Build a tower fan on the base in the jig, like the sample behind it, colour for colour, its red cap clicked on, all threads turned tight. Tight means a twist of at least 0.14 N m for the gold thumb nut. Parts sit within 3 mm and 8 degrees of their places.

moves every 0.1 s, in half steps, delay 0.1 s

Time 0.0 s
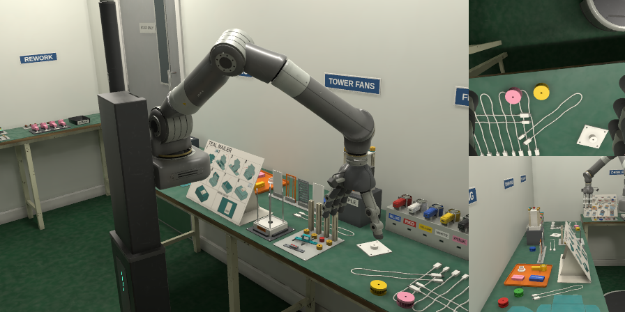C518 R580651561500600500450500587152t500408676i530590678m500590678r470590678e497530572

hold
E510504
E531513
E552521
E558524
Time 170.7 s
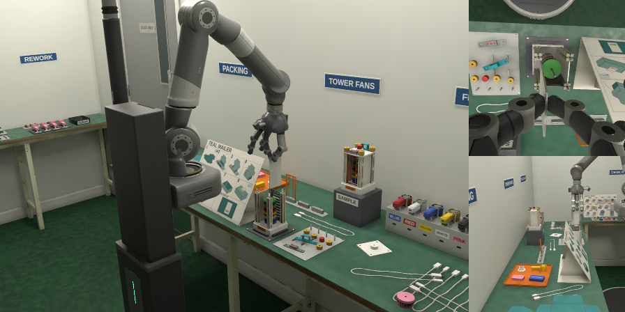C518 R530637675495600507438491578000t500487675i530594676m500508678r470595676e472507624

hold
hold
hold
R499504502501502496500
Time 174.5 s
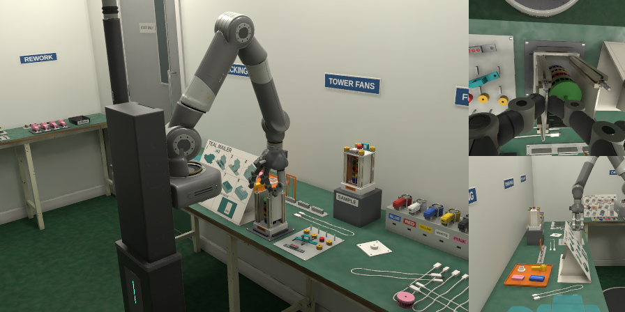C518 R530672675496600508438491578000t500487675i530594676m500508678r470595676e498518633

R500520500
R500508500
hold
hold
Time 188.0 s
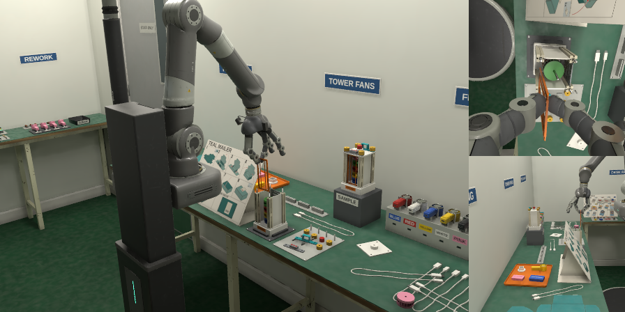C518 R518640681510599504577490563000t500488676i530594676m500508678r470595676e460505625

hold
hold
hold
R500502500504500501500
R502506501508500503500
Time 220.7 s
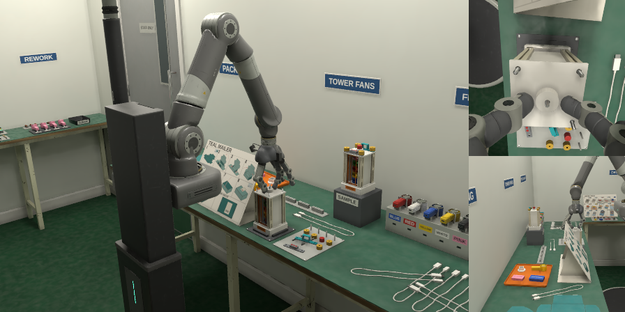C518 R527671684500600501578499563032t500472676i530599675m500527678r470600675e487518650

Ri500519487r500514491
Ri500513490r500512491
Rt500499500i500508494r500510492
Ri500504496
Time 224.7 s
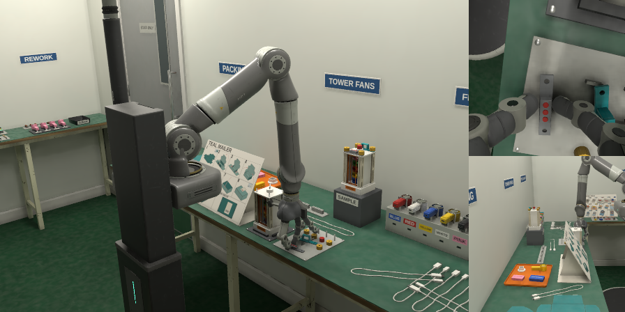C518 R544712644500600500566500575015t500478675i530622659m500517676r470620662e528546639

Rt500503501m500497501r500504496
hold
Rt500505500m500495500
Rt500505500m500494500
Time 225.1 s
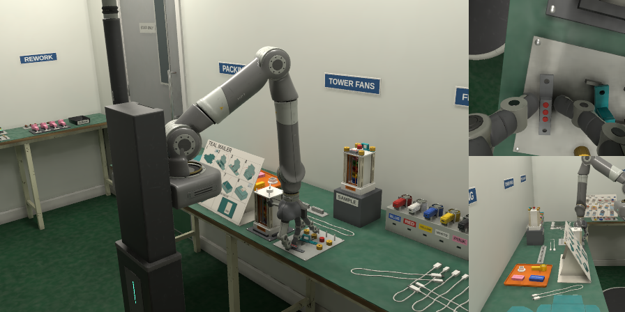C518 R544712644500600500566500575015t500479676i530624657m500518678r470620661e528546639

Rt500505500m500494500
Rt500502499m500497499
Rt500505498i500497503m500492496r500503498
Rt500508496i500493506m500487493r500498501
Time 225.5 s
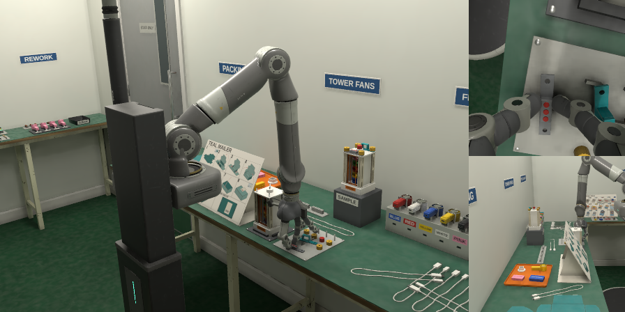C518 R544712644500600500566500575011t500482676i530624657m500515679r470620661e528546639

Rt500509496m500486494r500494505
Rt500510496i500492506m500486494r500492506
Ri500492506r500492506
Ri500492506r500492506
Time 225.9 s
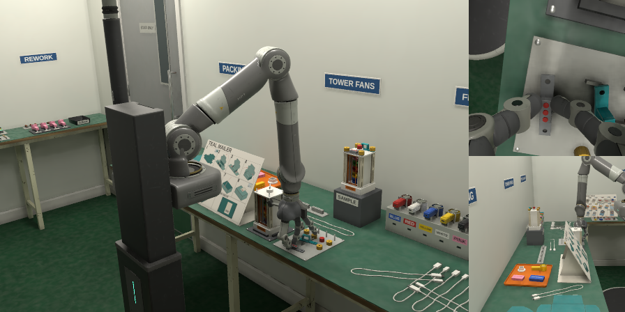C518 R544712644500600500566500575009t500482676i530616664m500514678r470614666e528546639

Ri500492505r500492505
R500498500i500492505
R500482500i500492505r500496502
R498466499i500492504r500494504
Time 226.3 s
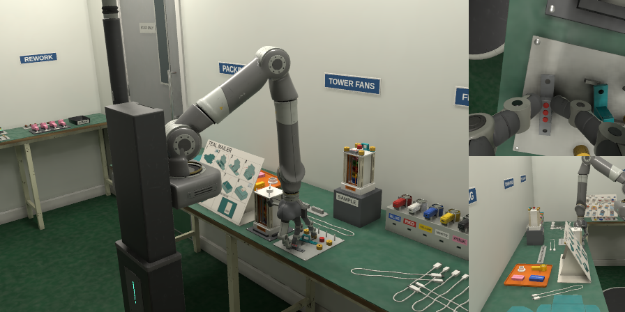C518 R544712644501600500566499575009t500482676i530606671m500514678r470607670e528546639

R500448500r500493504
R498434499499502502500
R500416500499504502500i500495502r500498501
R497402501499506502500r500498500
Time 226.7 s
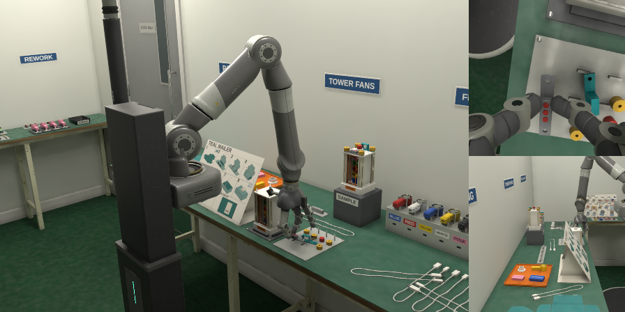C518 R544699644500600500567500574009t500482676i530599674m500514678r470600674e520536637

R495396509500506500500
R488398517500508500500m500486495r500498501
R479404531497508501500r500496502
R469414546497508501500
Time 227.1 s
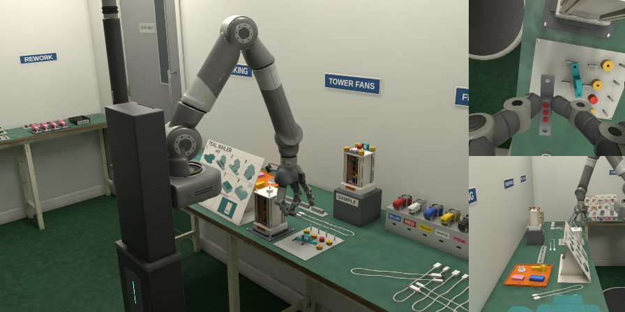C518 R542676646501600500571499571009t500482676i530595676m500514678r470599675e502520633

R458434566499508502500
R448458577499508502500
R442480584499506502500
R440494587500506500500
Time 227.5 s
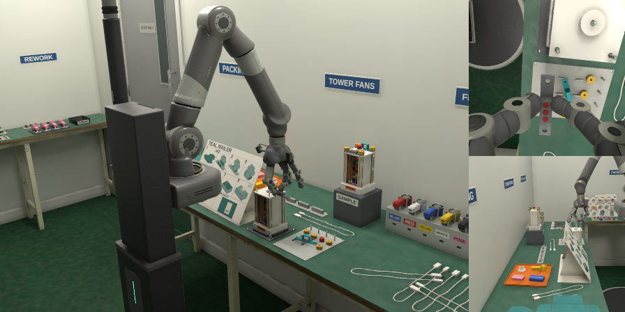C518 R533664659501600499574500567009t500482676i530595676m500514678r470595676e484512635

R444500582500506500500
R452502570502506501500
R466504550
R479504529
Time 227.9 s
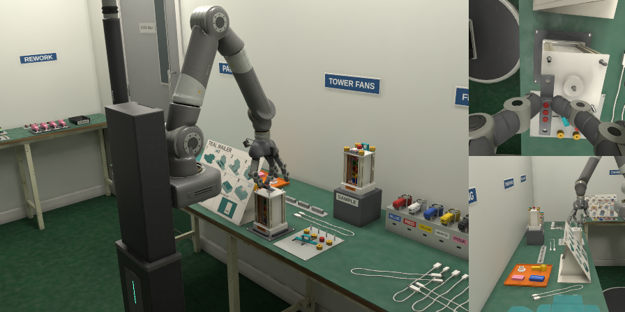C518 R520664678501600499578500563009t500482676i530595676m500514678r470595676e479512642

R491504514
hold
hold
hold
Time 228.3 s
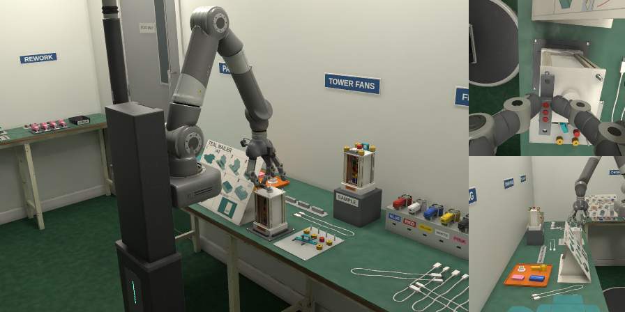C518 R518664681501600500578500563009t500482676i530595676m500514678r470595676e479512644

hold
R500502500499502502500
R500506500499502504500
R500510500497502503500
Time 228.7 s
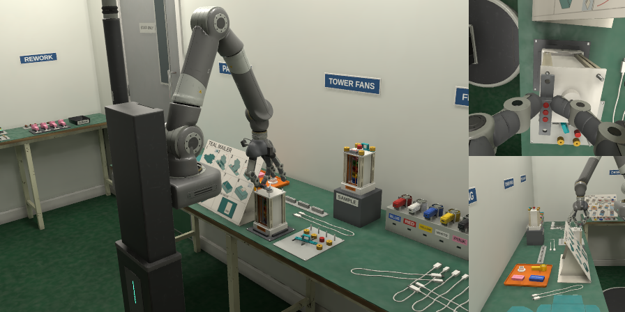C518 R518665681500600499578501562009t500482676i530595676m500514678r470595676e479513644

R499510502
R499510502499502502500
R498508499
R501508498
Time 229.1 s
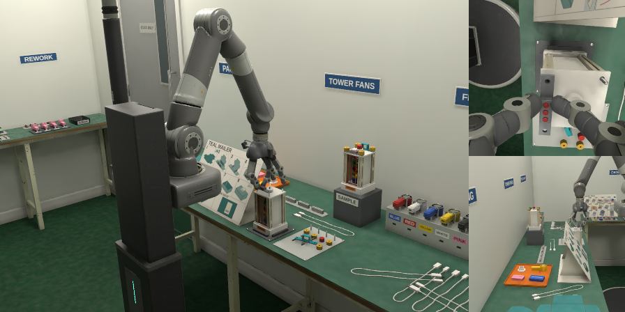C518 R518667681498600498579503561009t500482676i530595676m500514678r470595676e481514646

R500510500
R500510500
R500510500
R500508500
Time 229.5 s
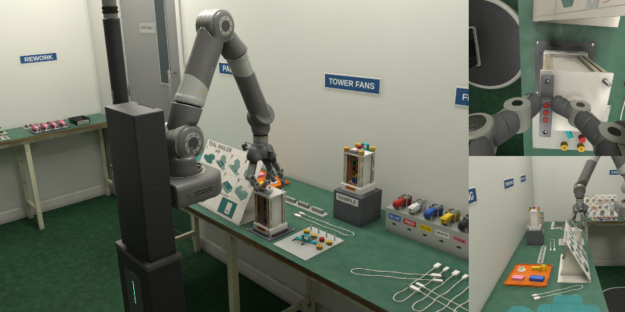C518 R518669681498600498579503561009t500482676i530595676m500514678r470595676e483515647

R500508500
hold
hold
hold
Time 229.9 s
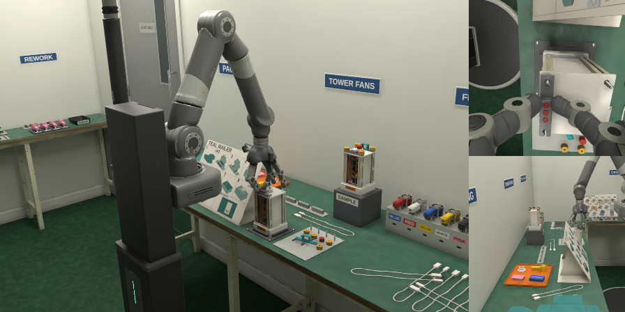C518 R518670681498600498579503561009t500482676i530595676m500514678r470595676e484516648

Rt500508497m500490496
Rt500503499m500496499
Rt500499500m500501500
Rt500498500m500502500
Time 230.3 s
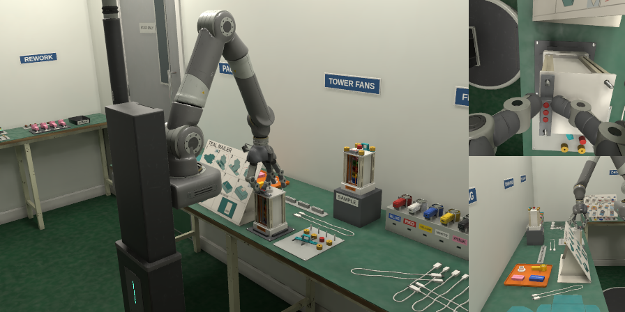C518 R518670681498600498579503561010t500482676i530595676m500515678r470595676e484516648

Rt500497500m500502500
hold
Rm500502500
hold
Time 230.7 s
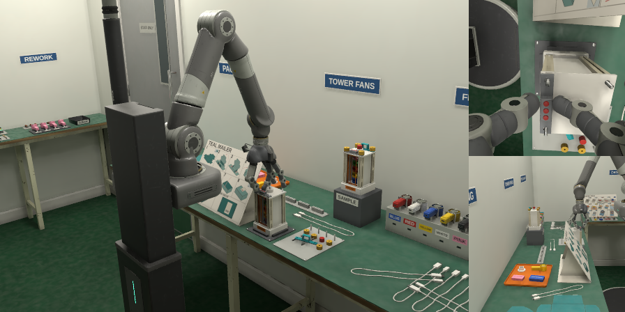C518 R518670681498600498579503561014t500479676i530595676m500516678r470595676e484516648

Rm500502500
Rm500502500
hold
Rm500502500
hold
Rm500503501
hold
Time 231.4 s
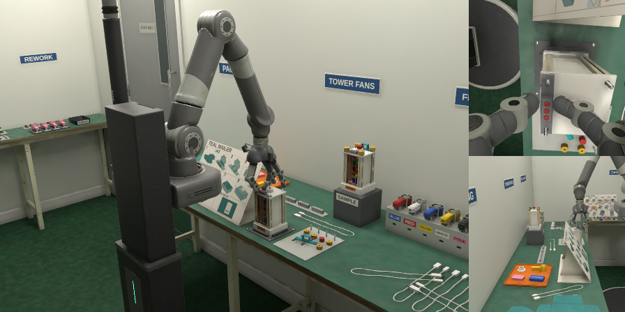C518 R518670681498600498579503561015t500479676i530595676m500517677r470595676e484516648

R500498500t500498500m500505501
R500482500
R505466498t500499500m500505501
R527464482498494499500i500508496m500502500r500508496
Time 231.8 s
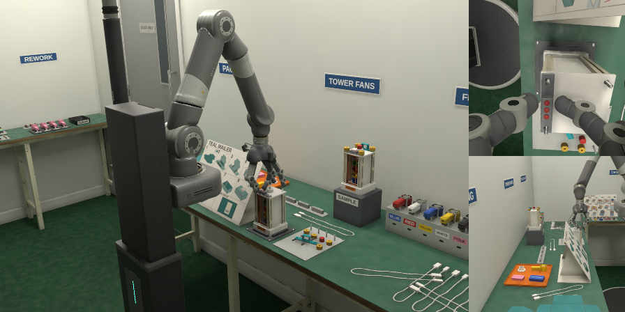C518 R518669681498600498579503561019t500478676i530595676m500520678r470595676e483515647

R555476462500488500500i500517491m500499500r500517491
R575498450500484500500t500499500i500517490m500499500r500520488
R583514444500482500500i500516489r500519487
R583526444500482500500i500514490r500512490
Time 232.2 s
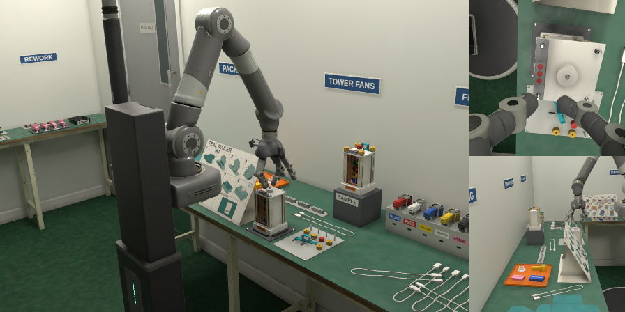C518 R529664674498600498574502567021t500477676i530609669m500521678r470610669e484514642

R582532446501484498500r500509493
R577546448501484498500i500506495
R569562454501482498500i500502498r500503497
R555578464501482498500i500502498
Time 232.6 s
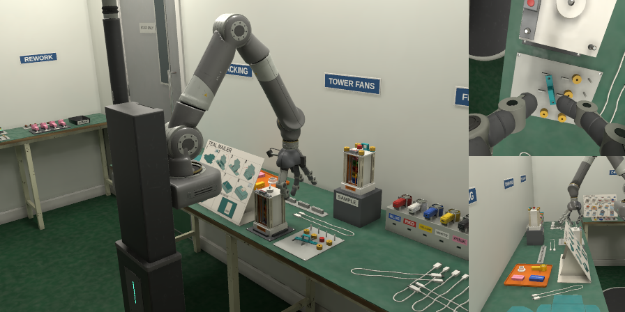C518 R547671662498600499564502577022t500477676i530623658m500521678r470624658e499520639

R541588474501482496500i500505496r500502498
R525588483501484496500
R513582492501486496500i500502498
R505560498501490498500
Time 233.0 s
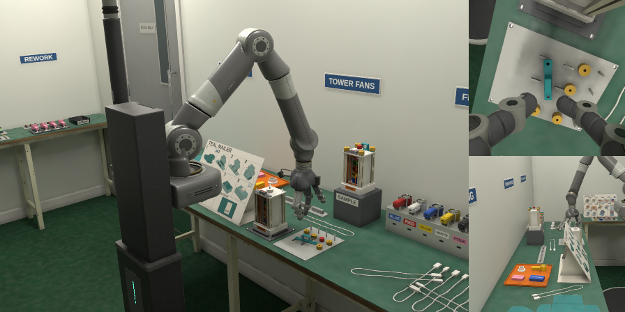C518 R557690655499600499553501585022t500477676i530624657m500521678r470622660e516532639

R500536500501494498500
R498514499
hold
R499500502
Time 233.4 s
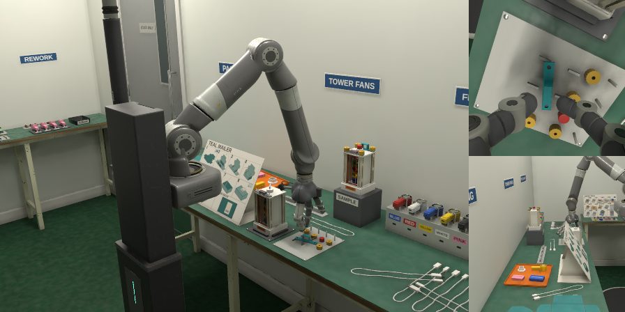C518 R557699655500600499549501587022t500477676i530625657m500521678r470623659e522539640

hold
hold
hold
R500512500
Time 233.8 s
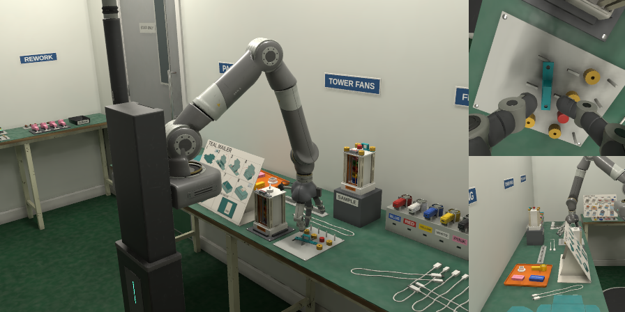C518 R557699655500600499549500587022t500477676i530625657m500521678r470623659e522539641

R500524500
R500534500
R502536501
R500530500
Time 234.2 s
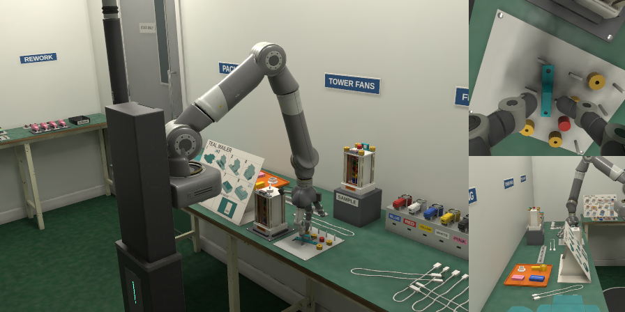C518 R557705655500600499549501587022t500477676i530625657m500521678r470623659e524542642

R500522500
hold
R498502499
hold
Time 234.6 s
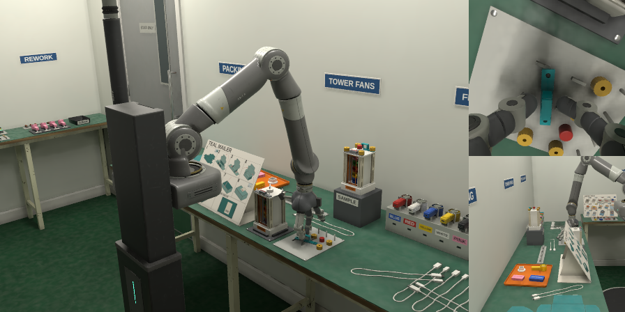C518 R557709655500600499549500587022t500477676i530625657m500521678r470623659e527546643

hold
Rt500505500m500495500r500502498
hold
R500500500t500505500m500494500
Rt500505500m500494500
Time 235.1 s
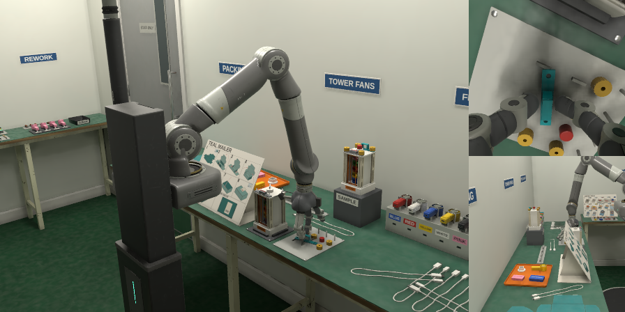C518 R557709655500600499549500587016t500479676i530625657m500518678r470622659e527546643

Rt500505500m500494500
Rt500501500m500499500
Rt500503498i500498502m500493497r500502498
Rt500507497i500493506m500488494r500498501
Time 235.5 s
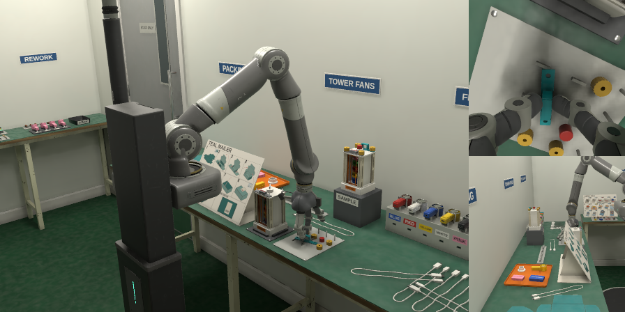C518 R557709655500600499549500587009t500483676i530625657m500515679r470622660e527546643

Rt500509496i500493506m500484493r500494505
Ri500492506r500493506
Rt500510496i500492506r500494504
Ri500492506r500495503
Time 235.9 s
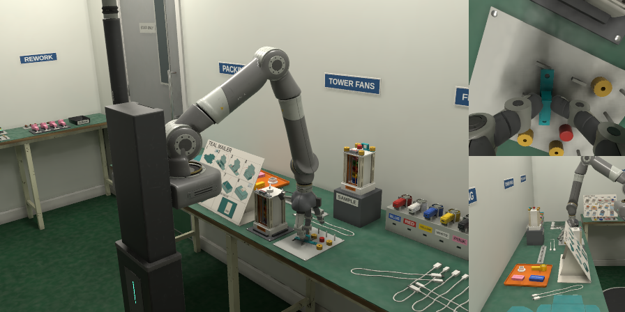C518 R557709655500600499549500587007t500483676i530618663m500513678r470615666e527546643

Ri500492505r500495503
R500498500i500492505r500493505
R500484500i500492505r500492505
R500466500i500492505r500495503
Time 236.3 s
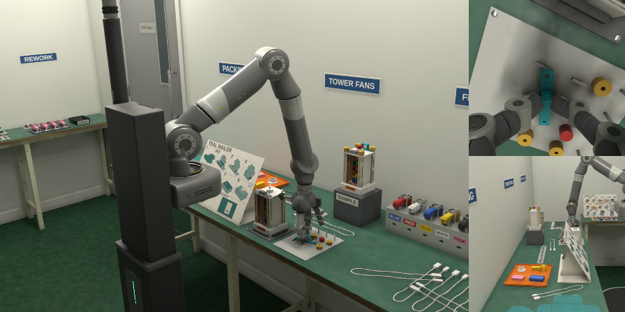C518 R557709655500600499549500587007t500483675i530607670m500513678r470608670e527546643

R500444500500502500500i500493504r500501499
R500428500500506500500i500496502r500500499
R499412502499512497500i500498501r500498501e441438494
R496402505499514497500i500498501r500496502e429434499
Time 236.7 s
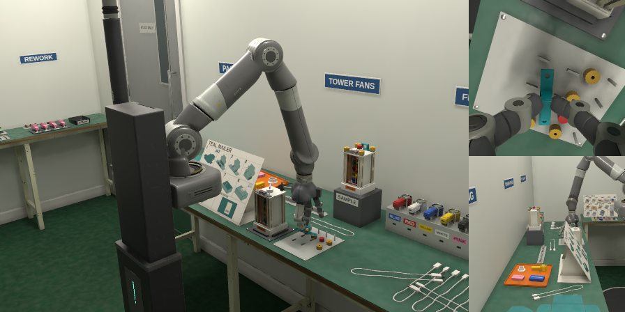C518 R557697655501600500551500586007t500484675i530599675m500513678r470604672e521537640

R492400512498516499500r500495502
R487404521498518499500
R478412535496518499500i500499500r500497501
R466422550497518497500r500497501
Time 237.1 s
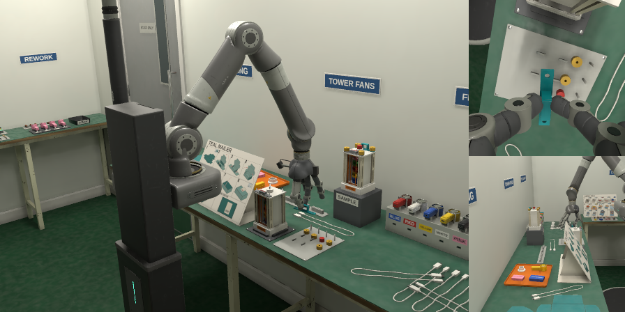C518 R556676657503600499561499579007t500484675i530598675m500513678r470598675e504523640

R456442567497516497500
R449464575496516499500i500498501
R446482583496516499500
R446492583498514499500
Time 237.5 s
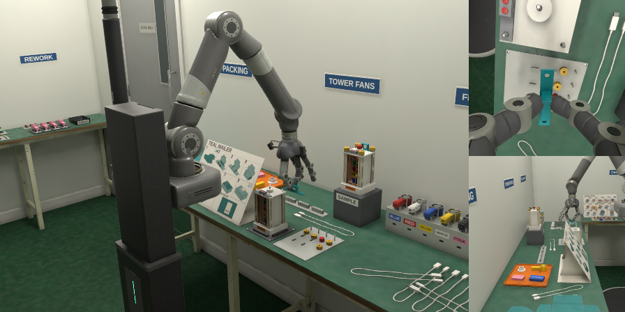C518 R546662671505600496571499571007t500484675i530597676m500513678r470595676e489516644

R448498577498514499500
R454502567498512499500
R469504546500506500500
R482504528500502500500
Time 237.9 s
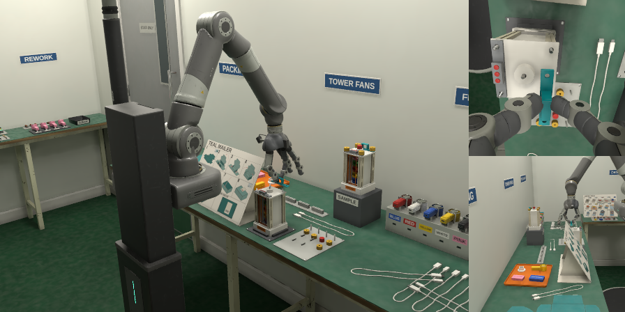C518 R535661688505600493578500563007t500484675i530595676m500513678r470595676e482517652

R492502512
hold
R500500500502500501500
hold
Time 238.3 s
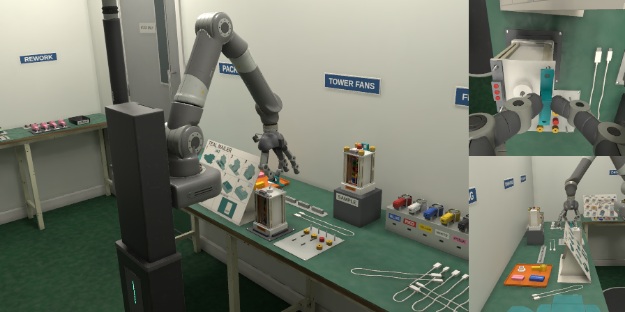C518 R532662692505600493579500562007t500484675i530595676m500513678r470595676e482517654

hold
hold
R501504498501500498500
R501508498501498496500
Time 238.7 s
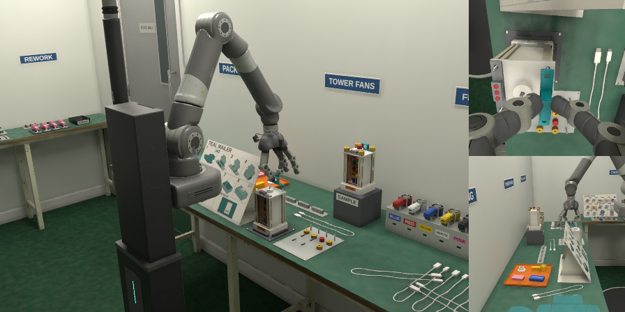C518 R532662692505600494579499562007t500484675i530595676m500513678r470595676e482517654

R501510498503498497500
R500510500503498497500
R501510498501500496500
R500510500
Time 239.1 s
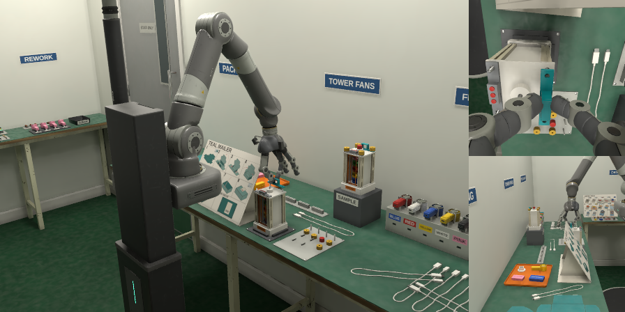C518 R533664691508600496578496563007t500484675i530595676m500513678r470595676e482517654

R500510500
R500510500
R500510500
R498510499
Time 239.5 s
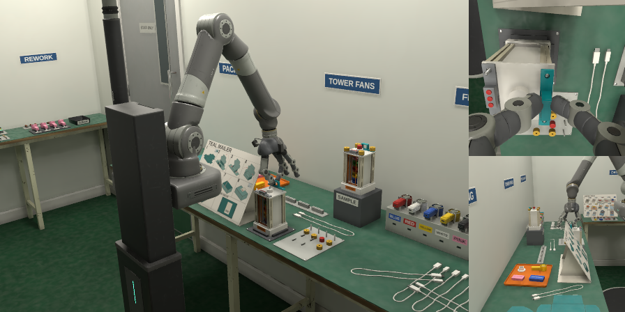C518 R533666691509600496578496562007t500484675i530595676m500513678r470595676e482518655

R500510500
R500508500
R500504500
hold
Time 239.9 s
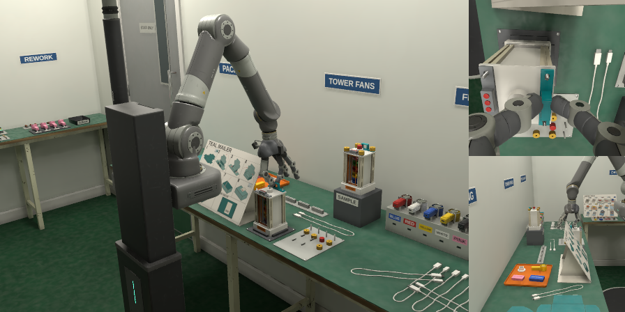C518 R533669691509600496578496562007t500484675i530595676m500513678r470595676e483519657

hold
Rt500507498m500489496
Rt500502499m500496499
Rt500499500m500501500
Rt500498500m500502500
Rt500497500m500503500
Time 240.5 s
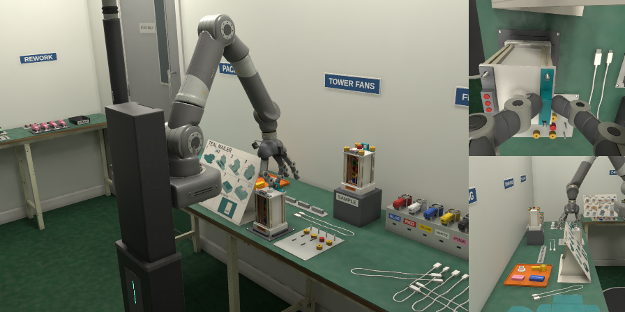C518 R533669691509600496578496562009t500483676i530595676m500515678r470595676e483519657

hold
hold
hold
hold
